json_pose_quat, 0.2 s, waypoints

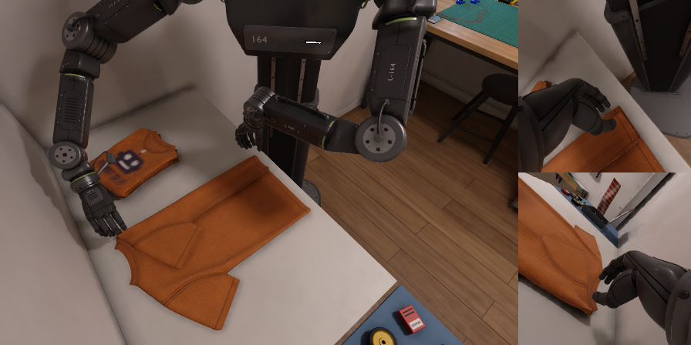R 438 -388 74, 19 19 -96, 69 67 27, 23, tips 13 22 104, 18 57 105, 3 57 105, -11 57 102, -23 59 92. L 128 -80 75, 19 19 -96, 68 68 27, 22, tips 13 -22 104, 18 -57 105, 3 -56 105, -10 -57 102, -23 -59 92. Base. Camera 736 12 738, -60 -8 -79, -12 99 -1
{"right": {"position": [0.438, -0.388, 0.074], "rotation": [0.052, 0.383, 0.913, 0.126], "gripper": 0.023, "thumb": [0.013, 0.022, 0.104], "index": [0.018, 0.057, 0.105], "middle": [0.003, 0.057, 0.105], "ring": [-0.011, 0.057, 0.102], "little": [-0.023, 0.059, 0.092]}, "left": {"position": [0.128, -0.080, 0.075], "rotation": [0.050, 0.381, 0.915, 0.125], "gripper": 0.022, "thumb": [0.013, -0.022, 0.104], "index": [0.018, -0.057, 0.105], "middle": [0.003, -0.056, 0.105], "ring": [-0.010, -0.057, 0.102], "little": [-0.023, -0.059, 0.092]}, "base": [0.000, 0.000, 0.000]}

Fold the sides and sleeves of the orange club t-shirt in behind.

{"right": {"position": [0.445, -0.371, 0.096], "rotation": [0.043, 0.384, 0.916, 0.107], "thumb": [0.012, 0.021, 0.104], "middle": [0.004, 0.058, 0.105]}, "left": {"position": [0.138, -0.072, 0.096], "rotation": [0.041, 0.382, 0.917, 0.105], "thumb": [0.012, -0.022, 0.104], "index": [0.017, -0.057, 0.105], "middle": [0.003, -0.057, 0.105]}}
